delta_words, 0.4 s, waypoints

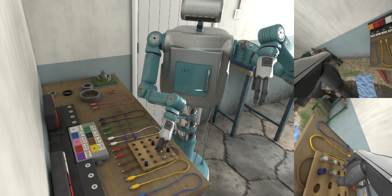R 75 678 757, -34 94 4, -20 -4 -98, 13, tips 15 27 125, 16 67 125, 6 43 74. L 413 363 705, 0 100 0, 30 0 95, 96, tips 15 12 123, 21 -106 124, 4 -106 125. Base. Camera 1578, 1 49 87, 100 -3 0

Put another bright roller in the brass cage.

R right 7 down 21 near 2 close 1t500500500i500500500m500500500 L right 0 B500500500
